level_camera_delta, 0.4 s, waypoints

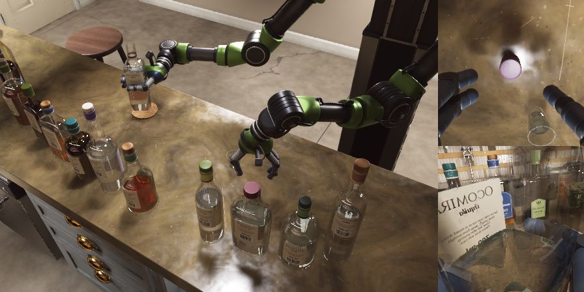R -361 825 1171, -79 6 -60, -61 -1 80, 23, tips 0 -19 141, 12 21 143, -12 22 143. L 65 853 770, 0 100 -1, -100 0 6, 69, tips 0 43 145, 12 -43 146, -12 -42 146. Camera 959, -3 70 72, 100 4 0

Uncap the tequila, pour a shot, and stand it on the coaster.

R502510499501500500485t500524490i500481495m500479494 L500499500500500500501t500499500i500500500m500499500
